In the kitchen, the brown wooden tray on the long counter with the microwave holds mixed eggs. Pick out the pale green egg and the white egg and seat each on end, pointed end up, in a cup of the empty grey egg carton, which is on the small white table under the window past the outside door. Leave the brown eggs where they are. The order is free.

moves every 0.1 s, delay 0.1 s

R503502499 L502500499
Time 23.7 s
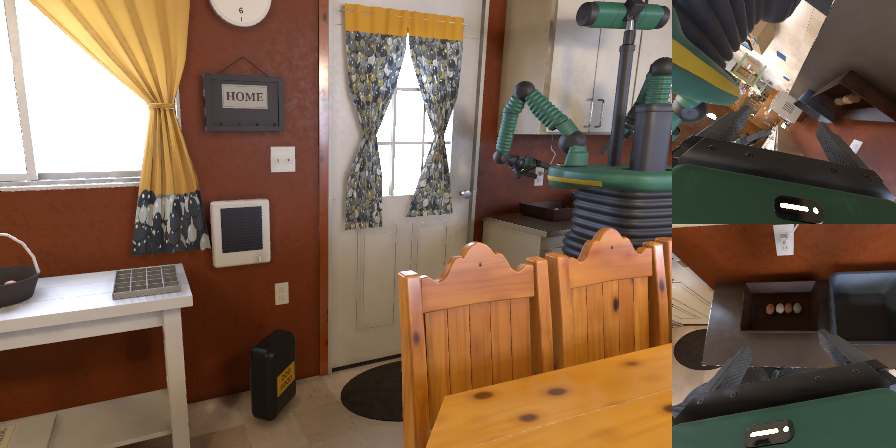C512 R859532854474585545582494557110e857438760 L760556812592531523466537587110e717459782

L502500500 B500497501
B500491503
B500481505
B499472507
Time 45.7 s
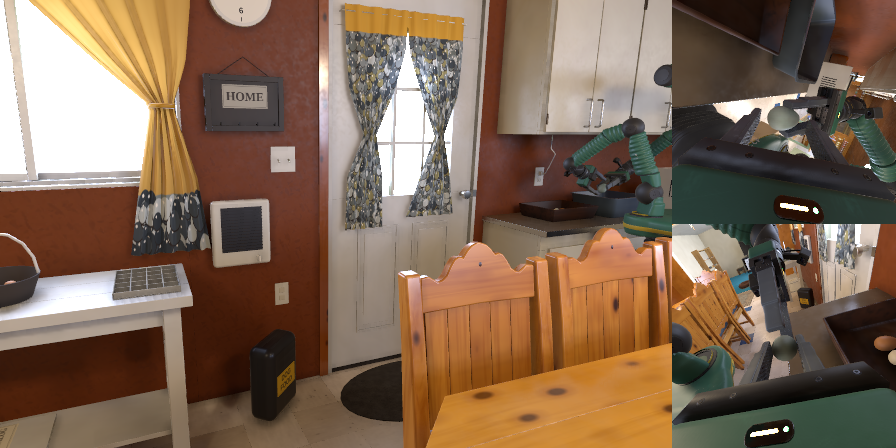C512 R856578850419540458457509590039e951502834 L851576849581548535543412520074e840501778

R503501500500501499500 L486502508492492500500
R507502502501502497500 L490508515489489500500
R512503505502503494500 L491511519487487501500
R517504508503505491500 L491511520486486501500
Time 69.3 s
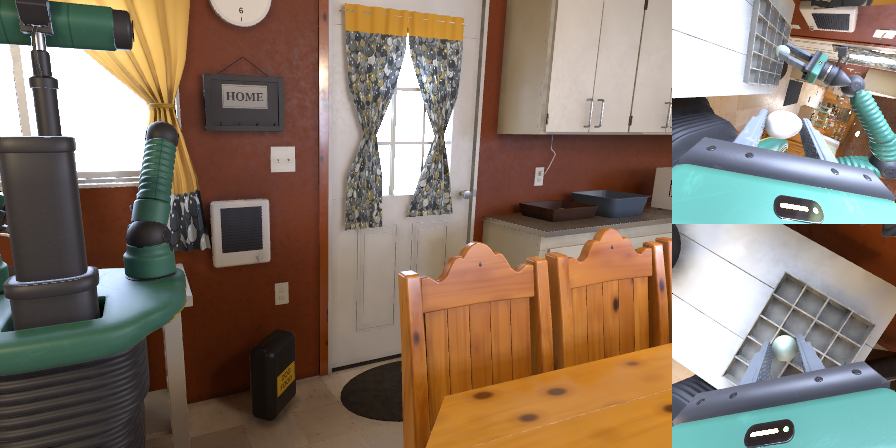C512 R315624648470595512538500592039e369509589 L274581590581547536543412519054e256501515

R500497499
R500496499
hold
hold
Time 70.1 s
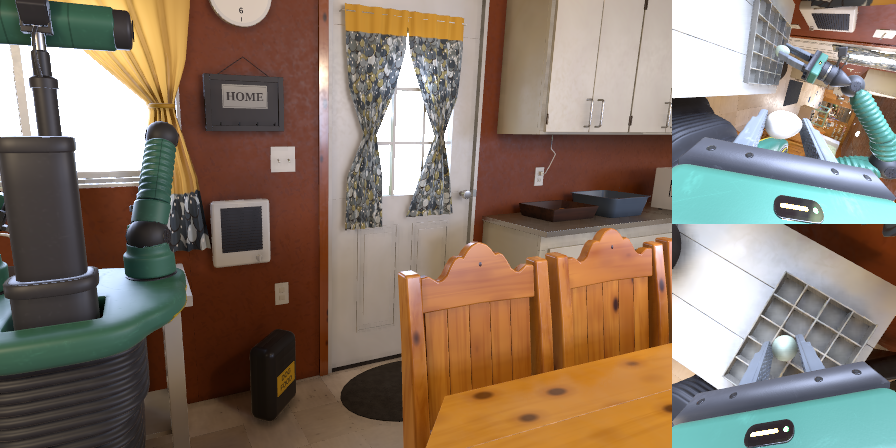C512 R315626647470595512538500592039e368510589 L274581590581547536543412519054e256501515

R499519498
R498519498
R499517499
R499513500
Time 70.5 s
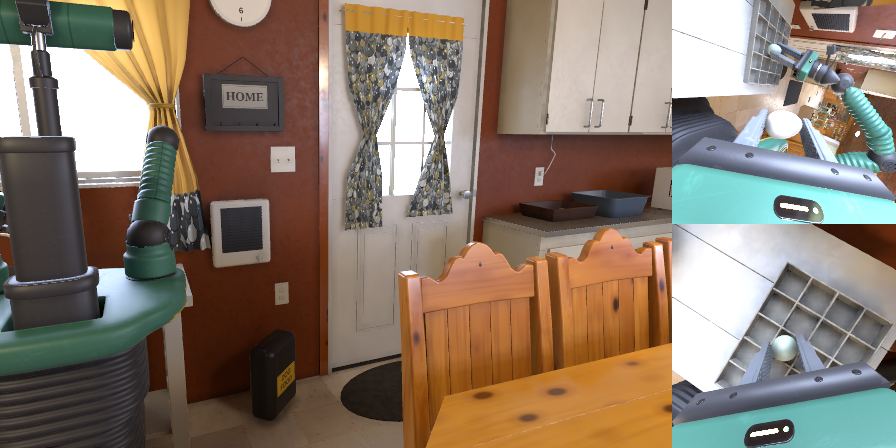C512 R314634647470595512538500592039e367513594 L274581590581547536543412519054e256501515

R498509499
R499504500
R500502500
hold
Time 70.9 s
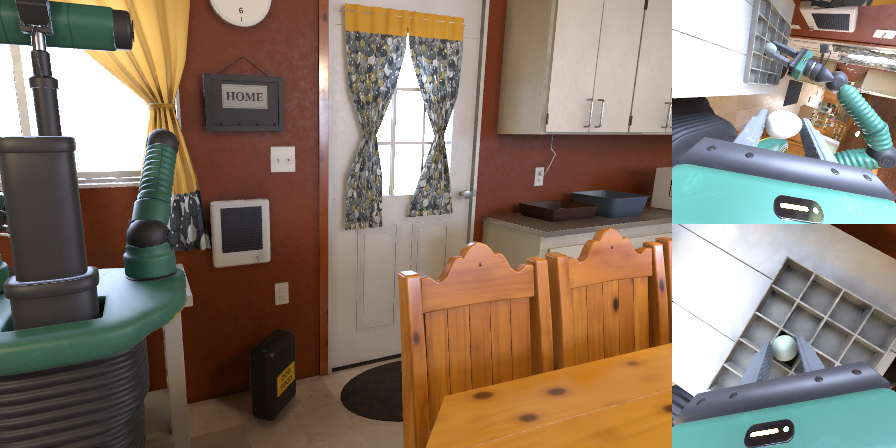C512 R313638647470595512538500592039e366515596 L274581590581547536543412519054e256501515

hold
hold
R500498499500500500510
R500498499500500500508
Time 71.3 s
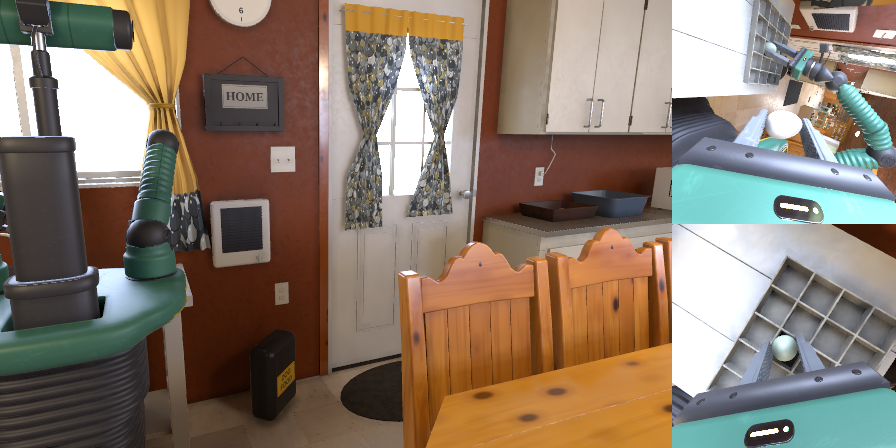C512 R313638647470595512538500592039e366515596 L274581590581547536543412519054e256501515

hold
hold
R501496499
R501492499
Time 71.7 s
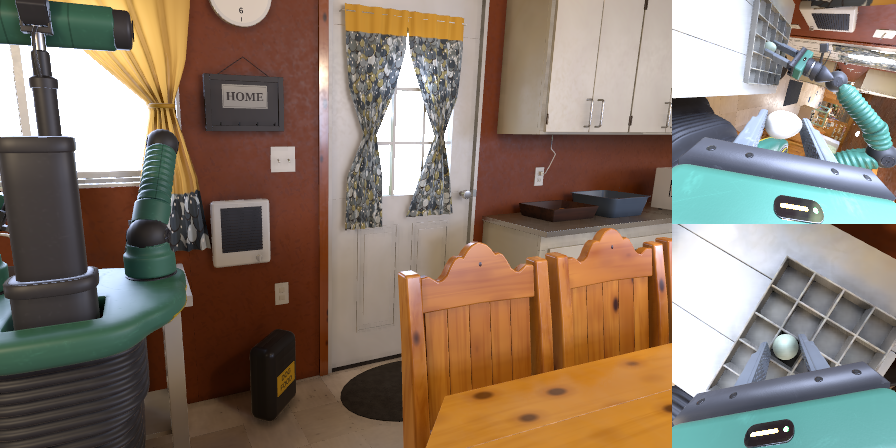C512 R313637647470595512538500592047e366515596 L274581590581547536543412519054e256501515

R500485498500500500504e505495494
R498478497500499501500
R491472491500497504505
R482468481499493508500
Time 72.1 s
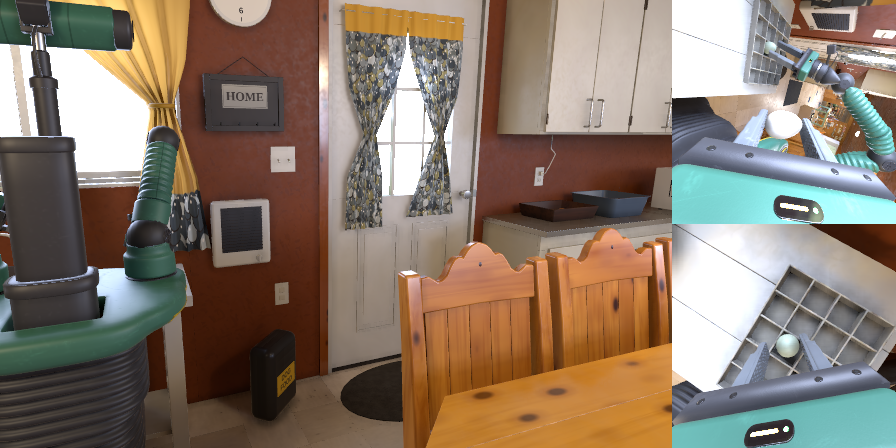C512 R311629645468594512537501593053e368511592 L274581590581547535543412519054e256501515

R475466473498490511500
R470465469497488513500
R468465466497487515500
R467465464497487515500
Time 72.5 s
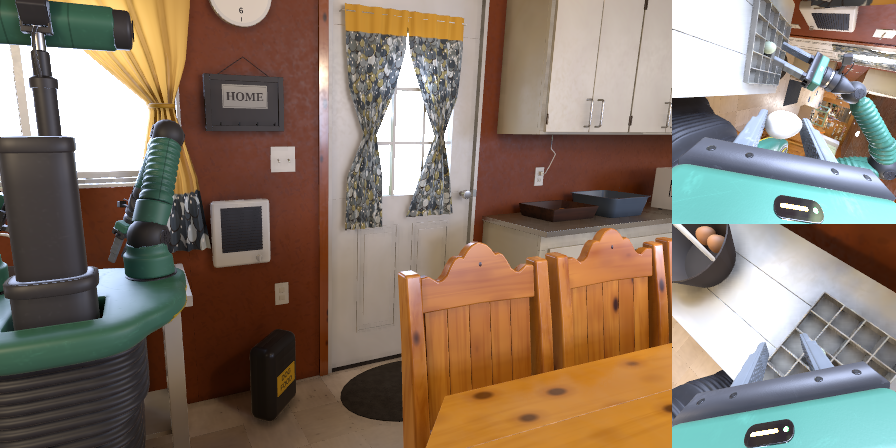C512 R299615633451587503520509598053e375508586 L274581590581547535543412519054e256501515

R469465465497487515503e521501499
R471466467497487515500
R476467469497487515500
R483467469497487515500
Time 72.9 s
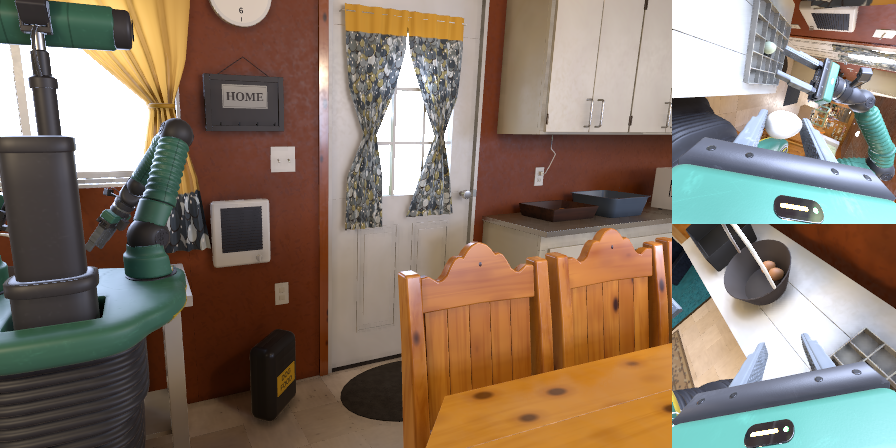C512 R287601619435576489500514599056e383508584 L274581590581547536543412519054e256501515

R489466470497487516500
R495466471497486516500
R498466472497486516500e530517511
R499467473497487516500e529520513
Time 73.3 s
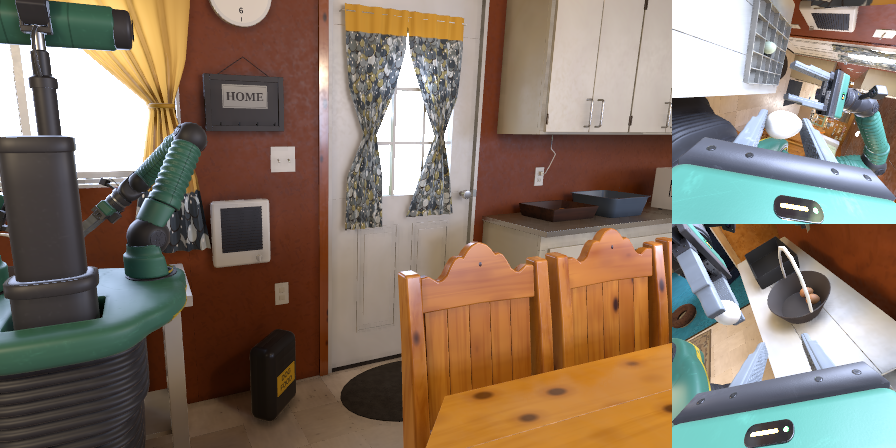C512 R284587607424560474478514597056e394512586 L274581589581547536543412519054e256501515

R499468473497487515500e524520513
R499470474497487514500
R500475479498489512500
R500481485498493509500
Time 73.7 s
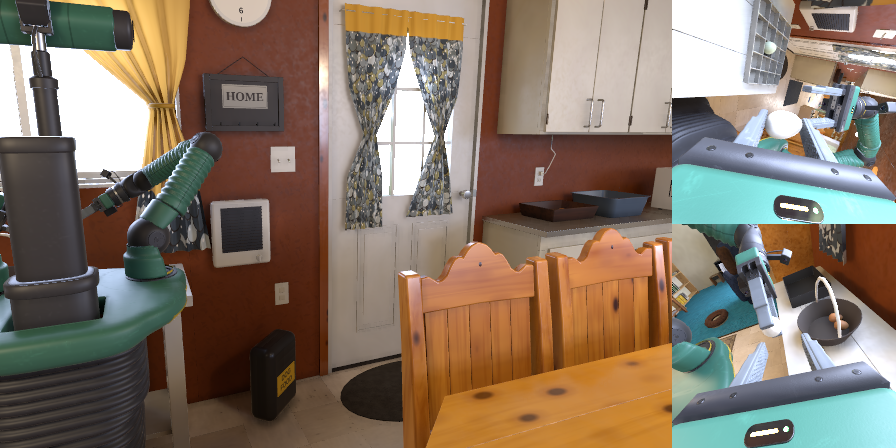C512 R283575597420544459459511591056e402519590 L274581590581547536543412519054e256501515

R500488490498496505500
R500494495
R500497498500499501500
hold
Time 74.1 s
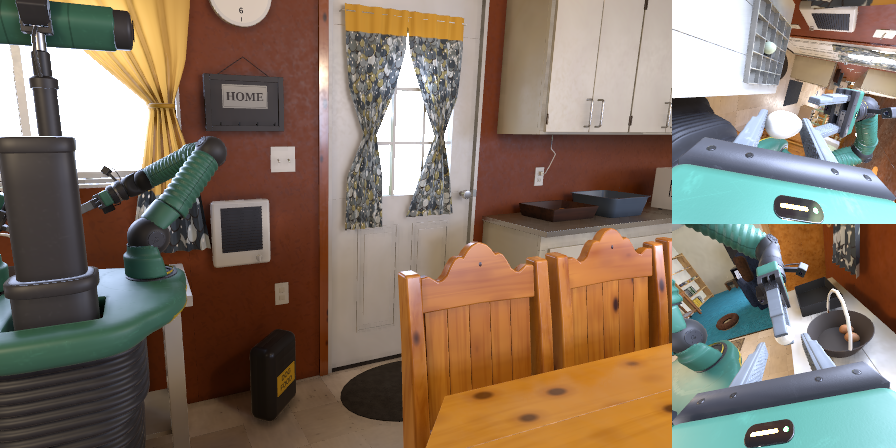C512 R283573595420540455455510589056e404520591 L274581590581547536543412519054e256501515

hold
hold
hold
R500500499
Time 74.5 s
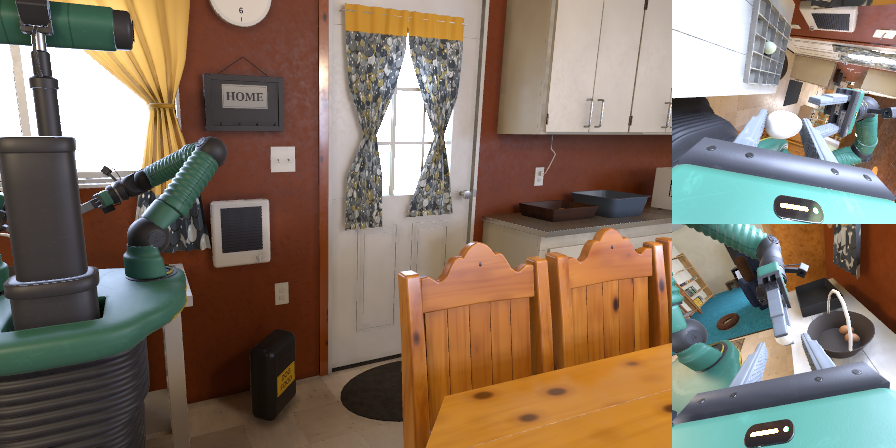C512 R283573595420540455455510589056e404520591 L274581590581547536543412519054e256501515

hold
hold
hold
R496500496
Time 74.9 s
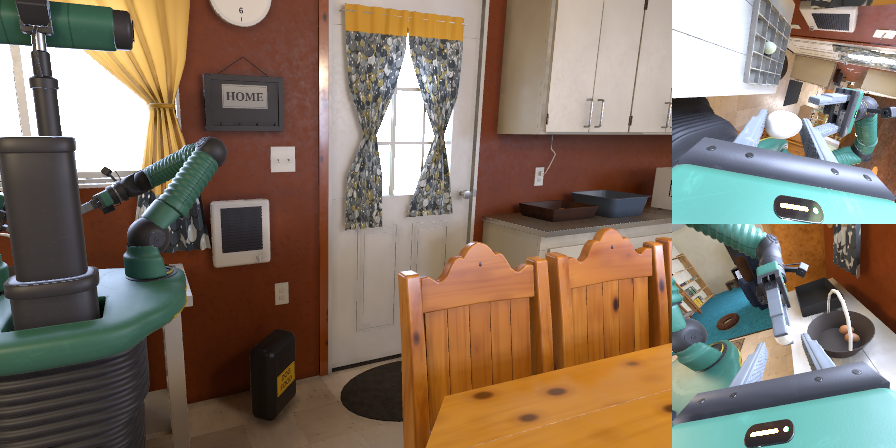C512 R283573595420540455455510589056e404521592 L274581590581547536543412519054e256501515

R490503492500500500496
R482506488
R478508487
R480507488500500500500
